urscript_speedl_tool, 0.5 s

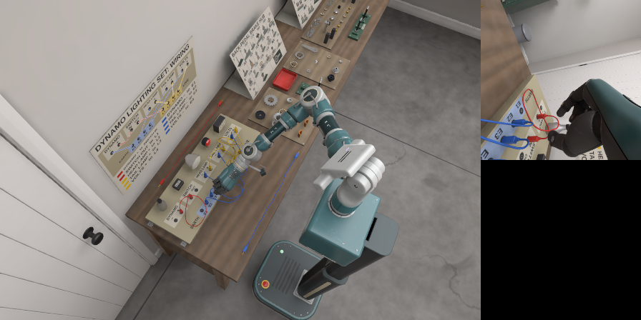R -70 1356 566, -64 77 -2, -28 -25 -93, 13, tips 15 27 124, 15 67 126, 6 43 74, -10 40 66, -21 40 59. Base. Camera 1482, 2 89 46, 100 -2 0

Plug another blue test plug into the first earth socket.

speedl(in_tool([0.121, -0.200, -0.174, -0.21, 0.50, -1.02]), a=5)
rq_move(220)
set_thumb([0.000, 0.000, 0.000])
set_index([0.000, 0.000, 0.000])
set_middle([0.000, 0.000, 0.000])
set_ring([0.000, 0.000, 0.000])
set_little([-0.001, -0.002, -0.001])
set_base([0.000, 0.000, 0.000])
